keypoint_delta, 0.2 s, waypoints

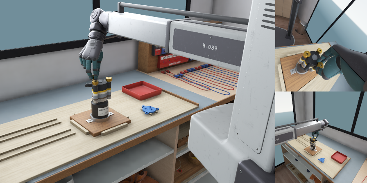R -154 372 1063, 0 100 0, -25 0 -97, 15, tips 15 34 121, 24 63 123, 6 66 123, -8 29 64, -17 31 57. Base. Camera 572, 1 38 92, 100 -3 0

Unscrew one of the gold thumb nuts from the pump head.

R499501501496499485503499514t498506498i499497499m500494498r500500499l501500501 B500500500
